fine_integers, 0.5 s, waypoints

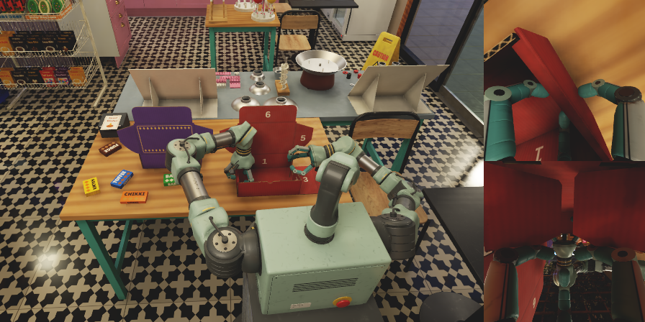R 545 -75 107, 3 96 -26, -87 16 47, 34, tips 0 -25 133, 21 12 133, -22 13 133. L 550 117 24, 0 4 -100, 5 100 4, 46, tips 0 31 132, 27 -16 133, -27 -16 133. Base. Camera -390 232 985, 73 -9 -67, -11 -99 1
54499,-7486,10678,-10281,18236,13619,3388,0,-2499,13282,2134,1233,13269,-2186,1252,13284,55027,11740,2370,760,31383,622,4646,0,3073,13223,2700,-1582,13253,-2741,-1585,13288,0,0,0

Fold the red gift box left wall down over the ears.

54587,-7548,9777,-10161,18307,13774,3983,0,-2951,13453,2581,1129,13362,-2195,1260,13277,54989,11782,1041,769,31304,1690,3073,0,2535,13015,1788,-1010,12813,-1835,-1054,12843,4,17,0
